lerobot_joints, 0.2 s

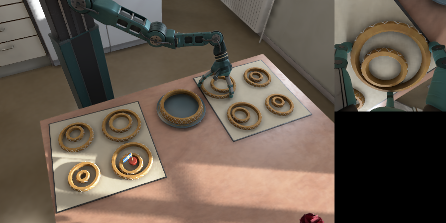R joints -42 56 41 -32 -72 -126, 574 363 11, 0 0 -100, -99 17 0, 148, tips 0 -94 146, 82 47 146, -83 48 145. Torso joints 671. Base. Camera 1079 -464 948, -46 43 -78, 68 73 0
{"j1.pos": -41.6, "j2.pos": 56.0, "j3.pos": 41.2, "j4.pos": -32.1, "j5.pos": -72.4, "j6.pos": -125.6, "grip.pos": 100, "thumb_x.pos": 0.0, "thumb_y.pos": -93.8, "thumb_z.pos": 146.0, "index_x.pos": 82.0, "index_y.pos": 47.4, "index_z.pos": 145.7, "middle_x.pos": -82.7, "middle_y.pos": 47.8, "middle_z.pos": 145.2, "t1.pos": 670.6, "forward.pos": 0.0, "left.pos": 0.0, "turn_left.pos": 0.0}

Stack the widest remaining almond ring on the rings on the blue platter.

{"j1.pos": -41.1, "j2.pos": 55.0, "j3.pos": 46.8, "j4.pos": -30.8, "j5.pos": -76.2, "j6.pos": -128.2, "grip.pos": 100, "thumb_x.pos": 0.0, "thumb_y.pos": -86.4, "thumb_z.pos": 148.9, "index_x.pos": 70.4, "index_y.pos": 40.6, "index_z.pos": 151.1, "middle_x.pos": -70.1, "middle_y.pos": 40.6, "middle_z.pos": 150.8, "t1.pos": 670.6, "forward.pos": 0.1, "left.pos": 0.0, "turn_left.pos": 0.0}
